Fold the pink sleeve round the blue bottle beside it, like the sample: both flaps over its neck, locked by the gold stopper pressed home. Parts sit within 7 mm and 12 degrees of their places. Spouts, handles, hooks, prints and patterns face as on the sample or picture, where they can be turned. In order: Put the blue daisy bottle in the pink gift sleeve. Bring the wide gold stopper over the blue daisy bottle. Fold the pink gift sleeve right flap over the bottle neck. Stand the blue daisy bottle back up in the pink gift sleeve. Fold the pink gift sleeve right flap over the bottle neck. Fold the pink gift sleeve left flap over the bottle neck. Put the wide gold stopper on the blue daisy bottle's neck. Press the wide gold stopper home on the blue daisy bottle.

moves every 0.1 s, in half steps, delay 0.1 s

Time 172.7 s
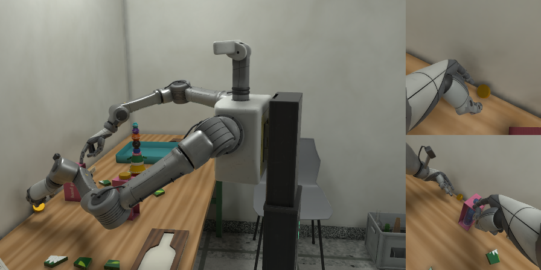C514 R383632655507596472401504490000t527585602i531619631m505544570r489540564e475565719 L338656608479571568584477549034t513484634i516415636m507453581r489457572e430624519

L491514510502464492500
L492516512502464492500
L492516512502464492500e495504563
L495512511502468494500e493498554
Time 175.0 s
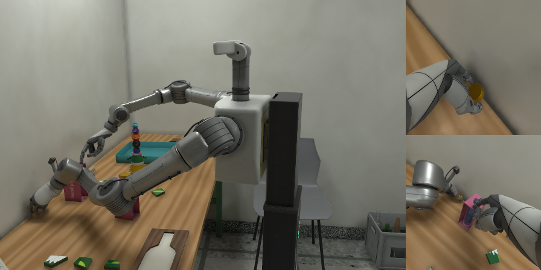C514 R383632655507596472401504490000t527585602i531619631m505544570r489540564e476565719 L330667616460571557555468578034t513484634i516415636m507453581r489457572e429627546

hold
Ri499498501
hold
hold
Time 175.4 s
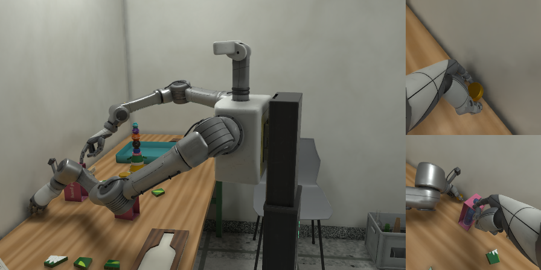C514 R383632655507596472401504490000t527585602i531619631m505544570r489540564e476565719 L329668617460571557554468578034t513484634i516415636m507453581r489457572e429627548

hold
hold
Lt501498500i500504500
Lt501496500i500505500
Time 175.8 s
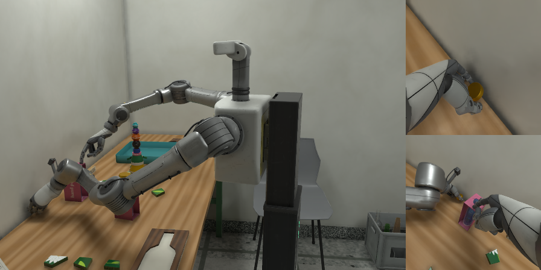C514 R383632655507596472401504490000t527585602i531619631m505544570r489540564e476565719 L329668617460571557554468578034t513484634i516415636m507453581r489457572e429627548

Li500506500
Lt501497500i500506499
Ri499499501 Lt500501500i500502499
Lt500492499i501508498m500500498r500500498
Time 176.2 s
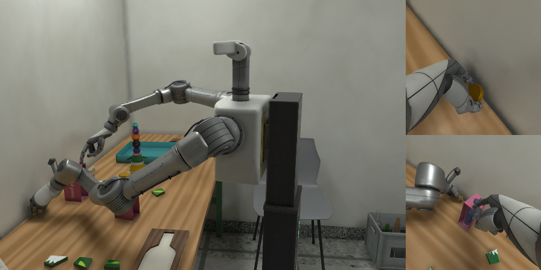C514 R383632655507596472401504490000t527585602i531619631m505544570r489540564e476565719 L329668617460571557554468578029t513481634i516419636m507453581r489457572e429627548

Lt501484497i502515497m500500496r500500497
Ri499500500 Lt501479496i502519496r500500497
L501498498t501480496m500500497r500500497
Lt501480496i502519496m500500497r500500497
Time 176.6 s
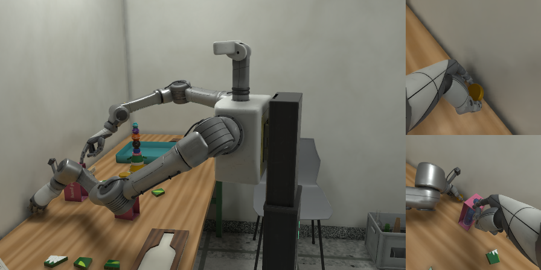C514 R383632655507596472401504490000t527585602i531619632m505544570r489540564e476565719 L329668617460571557554468578027t514480634i517422635m507453577r489457569e429627548

Ri499500500 L501498498t501480496m500500497r500500497
L501498496t501480497m500500497r500500497
Lt501480496m500500497r500499497
Ri500500499 Lt501480496m500500497r500499497
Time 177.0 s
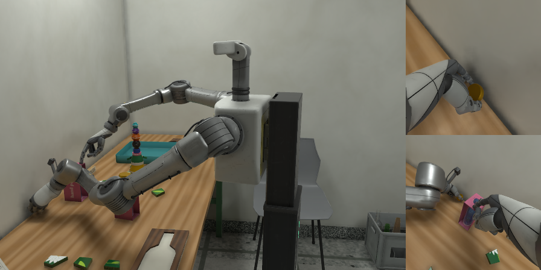C514 R383632655507596472401504490000t527585602i531620631m505544570r489540564e476565719 L329668617460571557554468578026t514480634i517422635m507452573r489457565e429627547

Lt501480496m500500497r500499497
Ri499498500 Lt501480496m500500497r500499498
L502496499t501480496m500499497
Ri499497501 L503490497t501480496r500498499
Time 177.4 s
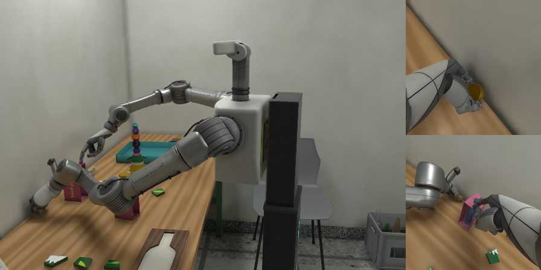C514 R383633655507596472401504490000t527585602i531620630m505544570r489540564e475565719 L329668617460571557554468578026t514480634i517422635m507452569r489455561e429627547

Ri499497501 L507482491t501480496
Ri499496501 L510476488t501480496
Ri499496502 L512472487t501480496
Ri499496502 L512468487t501480496
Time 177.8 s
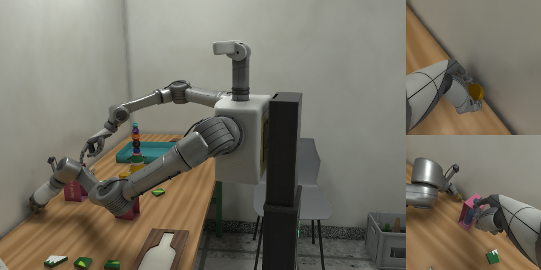C514 R383632655507596472401504490000t527585602i531619630m505544570r489540564e475565719 L330665615460571557554468578027t514480634i517422635m507451568r489453560e429627545

L510474488t501480496
Ri500498501 Lt501480496
Lt501480496
Lt501480496
